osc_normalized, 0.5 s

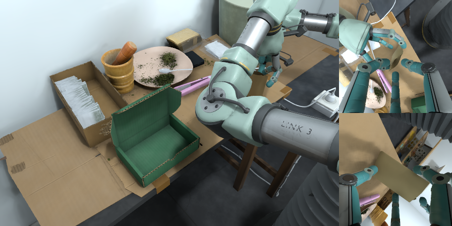R 511 -94 72, -30 78 -55, -20 51 84, 89, tips 0 -52 147, 45 26 147, -45 26 147. L 494 -61 160, 10 -27 -96, -99 8 -13, 29, tips 0 23 146, 20 -11 146, -19 -11 146. Base. Camera 179 539 619, 54 -43 -72, -64 -77 -2

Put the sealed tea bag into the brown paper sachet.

[0.000, 0.000, 0.000, 0.000, 0.000, 0.000, -0.23, 0.000, 0.000, 0.000, 0.000, 0.000, 0.000, 0.000, 0.000, 0.000, -0.007, 0.010, 0.036, 0.000, 0.000, 0.000, 0.56, 0.000, 0.000, 0.000, 0.000, 0.000, 0.000, 0.000, 0.000, 0.000, 0.000, 0.000, 0.000]
